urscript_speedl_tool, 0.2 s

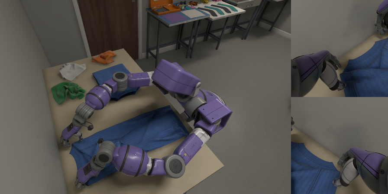R -378 850 449, -2 100 -2, -87 -3 -48, 47, tips 15 16 125, 21 78 126, 4 78 125, -12 79 121. L -253 849 265, -2 100 -2, 88 3 48, 47, tips 15 -16 124, 21 -78 125, 4 -78 125, -12 -79 122. Base. Camera 1697, 1 73 69, 100 -2 0

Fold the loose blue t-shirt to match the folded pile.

speedl(in_tool([-0.002, 0.003, 0.021, 0.00, 0.00, 0.00]), a=5) # right
rq_move(130) # right
set_thumb([0.000, 0.000, 0.000]) # right
set_index([0.000, 0.000, 0.000]) # right
set_middle([0.000, 0.000, 0.000]) # right
set_ring([0.000, 0.000, 0.000]) # right
speedl(in_tool([0.000, -0.005, 0.021, 0.00, 0.00, 0.00]), a=5) # left
rq_move(129) # left
set_thumb([0.000, 0.000, 0.000]) # left
set_index([0.000, 0.000, 0.000]) # left
set_middle([0.000, 0.000, 0.000]) # left
set_ring([0.000, 0.000, 0.000]) # left
set_base([0.000, 0.000, 0.00])
